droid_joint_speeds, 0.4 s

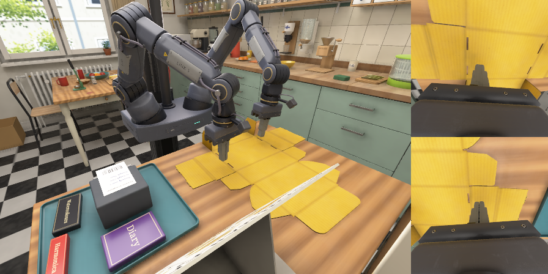R joints -13 50 4 77 -24 61 28, 549 -80 54, -1 2 -100, 3 -100 -2, 0. L joints -13 41 -9 89 -7 52 6, 517 141 52, -2 -14 -99, -7 -99 14, 0. Torso joints 514. Base. Camera 947 -424 419, -72 50 -49, 58 81 -2

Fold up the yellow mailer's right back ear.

[0.21, 0.28, -0.04, -0.60, -0.05, 0.27, -0.43, 0.95, 0.17, 0.50, -0.10, -1.03, -0.12, 0.47, -0.18, 0.99, 0.000, 0.000, 0.000, 0.000]
